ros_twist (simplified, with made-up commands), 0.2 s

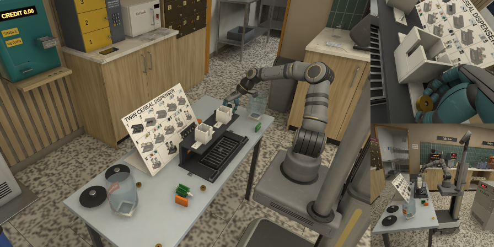R 473 -167 158, 0 0 -100, 76 65 0, 22, tips 12 21 105, 20 56 105, 6 56 105. Base. Camera -21 898 887, 49 -66 -57, -81 -59 -1

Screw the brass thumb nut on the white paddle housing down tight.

twist: {linear: {x: 0.000, y: 0.002, z: 0.000}, angular: {x: 0.00, y: 0.00, z: 0.00}}
gripper: {position: 0.013}
thumb: {thumb_x: 0.006, thumb_y: 0.039, thumb_z: -0.012}
index: {index_x: -0.004, index_y: -0.009, index_z: -0.006}
middle: {middle_x: -0.003, middle_y: -0.013, middle_z: -0.007}
cmd_vel: {linear: {x: 0.000, y: 0.000}, angular: {z: 0.00}}
